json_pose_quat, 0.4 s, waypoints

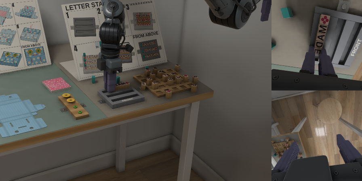R 617 -31 317, 0 0 -100, 0 -100 0, 94. L 151 269 35, 0 0 -100, 0 -100 0, 15. Base. Camera -544 -1035 794, 47 75 -46, 86 -50 5
{"right": {"position": [0.617, -0.031, 0.317], "rotation": [0.000, 1.000, 0.000, 0.000], "gripper": 0.094}, "left": {"position": [0.151, 0.269, 0.035], "rotation": [0.000, 1.000, 0.002, 0.000], "gripper": 0.015}, "base": [0.000, 0.000, 0.000]}

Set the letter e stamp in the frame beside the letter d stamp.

{"left": {"position": [0.151, 0.269, 0.034], "gripper": 0.030}}
